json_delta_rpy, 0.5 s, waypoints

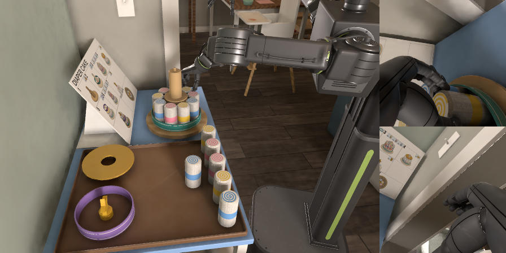R 476 -251 1175, 26 0 -97, 97 0 26, 81, tips 13 -10 103, 18 89 104, 3 89 105, -11 90 102, -24 88 86. L 564 -33 912, 15 24 -96, -86 51 0, 38, tips 12 -13 104, 20 -62 105, 6 -67 105, -9 -36 47, -18 -35 43. Base. Camera 331 942 1447, 19 -79 -59, -97 -23 0

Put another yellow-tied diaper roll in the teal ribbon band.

{"right": {"position": {"x": 0.8, "y": 0.0, "z": -0.3}, "rotation": {"roll": -0.1, "pitch": 0.0, "yaw": 0.0}}, "left": {"position": {"x": -4.2, "y": -7.2, "z": 1.2}, "grip": 0.52, "thumb": {"thumb_x": -0.4, "thumb_y": 2.2, "thumb_z": 0.1}, "index": {"index_x": 0.1, "index_y": -2.6, "index_z": 0.1}, "middle": {"middle_x": 0.0, "middle_y": -2.0, "middle_z": 0.2}, "ring": {"ring_x": -0.3, "ring_y": 0.6, "ring_z": 0.4}, "little": {"little_x": 0.3, "little_y": 0.0, "little_z": 0.1}}, "base": {"forward": -0.1, "left": 0.1, "turn_left": 0.0}}
